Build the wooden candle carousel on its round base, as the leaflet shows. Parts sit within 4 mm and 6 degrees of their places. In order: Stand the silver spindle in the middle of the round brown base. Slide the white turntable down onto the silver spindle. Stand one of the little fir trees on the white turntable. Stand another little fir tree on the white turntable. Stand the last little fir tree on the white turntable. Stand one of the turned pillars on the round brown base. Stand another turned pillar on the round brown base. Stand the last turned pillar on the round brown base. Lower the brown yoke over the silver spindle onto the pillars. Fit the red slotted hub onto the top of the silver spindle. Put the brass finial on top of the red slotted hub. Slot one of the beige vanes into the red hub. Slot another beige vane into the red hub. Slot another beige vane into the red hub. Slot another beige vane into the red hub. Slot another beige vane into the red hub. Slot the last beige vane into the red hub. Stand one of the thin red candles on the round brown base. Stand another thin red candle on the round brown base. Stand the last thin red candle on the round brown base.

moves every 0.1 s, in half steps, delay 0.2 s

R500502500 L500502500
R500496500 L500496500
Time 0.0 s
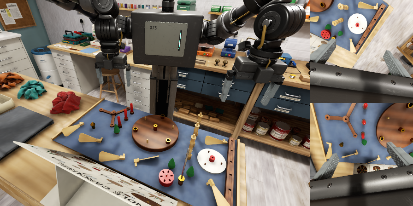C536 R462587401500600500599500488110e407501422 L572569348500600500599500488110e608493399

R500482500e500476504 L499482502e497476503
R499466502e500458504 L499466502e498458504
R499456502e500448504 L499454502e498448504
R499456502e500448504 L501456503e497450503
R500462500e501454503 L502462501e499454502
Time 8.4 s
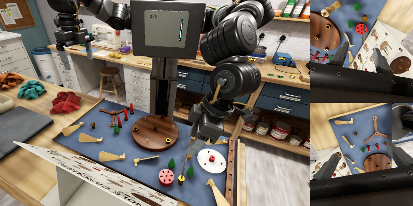C536 R428566406500600500541500591110e385486448 L529593324476597506477501403042e570517381

hold
hold
hold
hold
L501524503
L499548502
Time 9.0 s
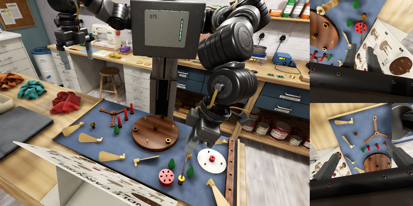C536 R428566406500600500541500591110e385486448 L529593324475597506477500403023e570517381

L499572502500498500500
L500580500
L500574500
L500556500
L499532502
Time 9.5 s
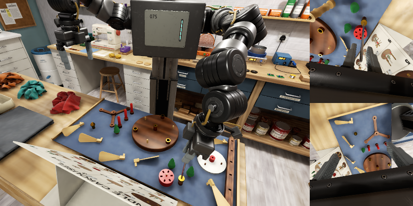C536 R428566406500600500541500591110e385486448 L529609324475597506478500402023e570528379

hold
hold
L502502501500500500477
hold
hold
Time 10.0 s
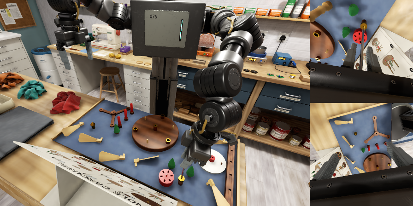C536 R428566406500600500541500591110e385486448 L528613324475597506478500402023e570530379

hold
hold
hold
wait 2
L500484500
L500468500
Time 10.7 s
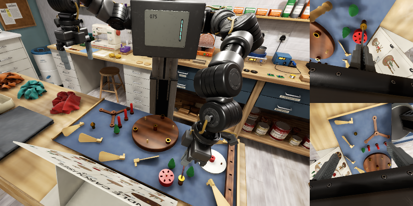C536 R428566406500600500541500591110e385486448 L529613324475597506478500402005e570530379

L500456500
L499452502
L498442510e517442505
Re504490506 L493434523500502500500
L481436555500510500500
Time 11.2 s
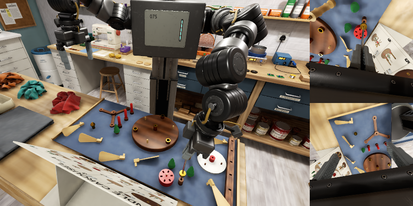C536 R428566406500600500541500591110e385486448 L528602325475597506478500402005e572522380

L469446589500518500500
L462470612500530500500
L457490623501540498500
L457504625501546498500
L457506623501548498500
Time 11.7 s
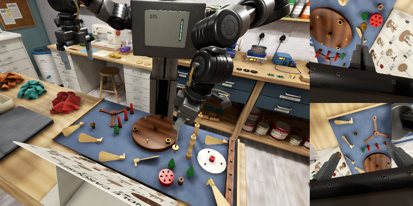C536 R428566406500600500541500591110e385486449 L520591347477597510459499409005e582509382

L457508625502548501500e484476508
L457508625502548501500
L460512618504542502500
L463520604504534502500
L474530572504522502500
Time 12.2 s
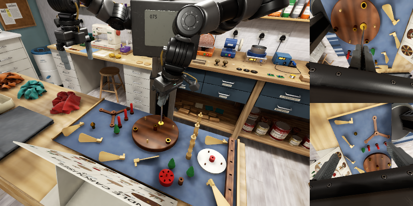C536 R428566406500600500541500591110e385486449 L509592379483597518426499433005e578505383

L488534534502510501500
L498524510
hold
hold
hold
